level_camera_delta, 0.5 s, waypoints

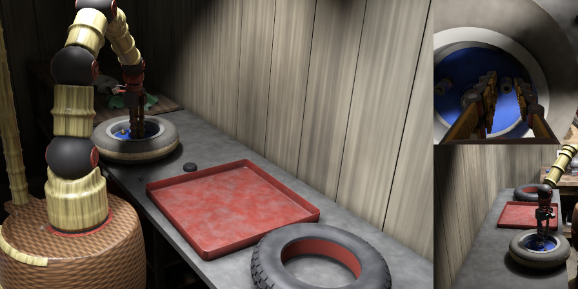R -296 740 1687, 0 100 0, -33 0 -95, 27. Base. Camera 849, 1 42 91, 100 -3 0

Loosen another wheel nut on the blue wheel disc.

R500500500500500500473
